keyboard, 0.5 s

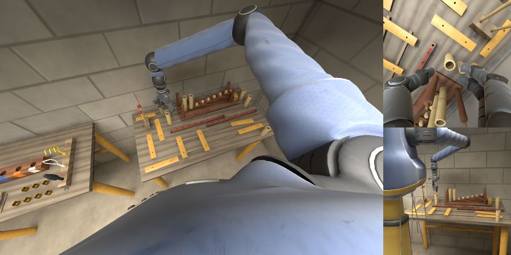R -180 727 600, 1 100 1, -77 0 64, 57, tips 0 -40 176, 15 39 178, -15 39 178. Base. Head -16 58. Camera 918, 0 85 52, 100 0 0

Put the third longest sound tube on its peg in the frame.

> f6 w1
